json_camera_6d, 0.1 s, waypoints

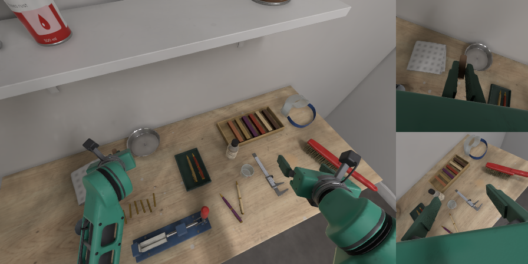R 288 90 494, 17 -24 95, 97 19 -13, 104. L -275 77 593, -36 -14 92, 88 -39 29, 16. Base. Camera 1625, 0 -54 -84
{"right": {"position": [0.288, 0.090, 0.494], "rotation": [0.154, -0.951, -0.270, 0.973, 0.193, -0.125], "gripper": 0.104}, "left": {"position": [-0.275, 0.077, 0.593], "rotation": [-0.319, -0.909, -0.268, 0.875, -0.391, 0.285], "gripper": 0.016}, "base": [0.000, 0.000, 0.000]}

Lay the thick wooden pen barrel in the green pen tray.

{"right": {"position": [0.288, 0.089, 0.494], "rotation": [0.153, -0.952, -0.267, 0.973, 0.191, -0.126], "gripper": 0.104}, "left": {"position": [-0.246, 0.075, 0.604], "rotation": [-0.275, -0.930, -0.246, 0.914, -0.332, 0.235], "gripper": 0.008}, "base": [0.000, 0.000, 0.001]}
